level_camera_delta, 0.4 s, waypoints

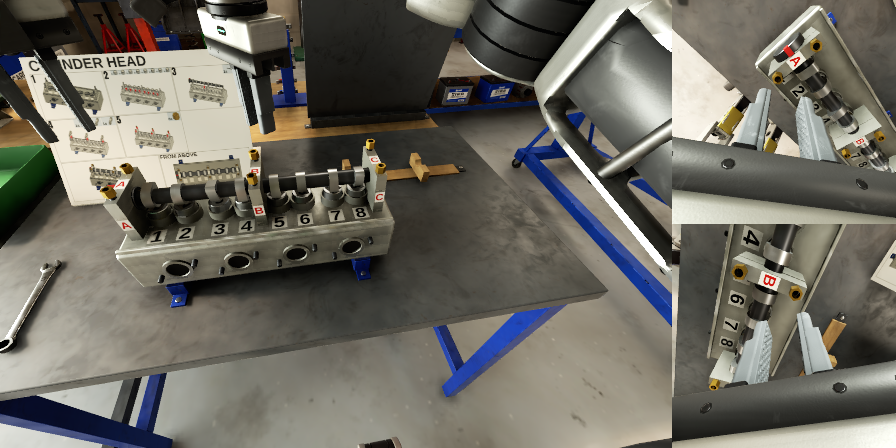R -107 178 374, 0 100 -1, -69 1 72, 26. L -302 146 295, 0 100 0, 69 0 72, 25. Base. Head -9 46. Camera 434, 0 72 69, 100 0 0

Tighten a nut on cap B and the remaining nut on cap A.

R480533503501449500500 L501524492500414499500 B500500500
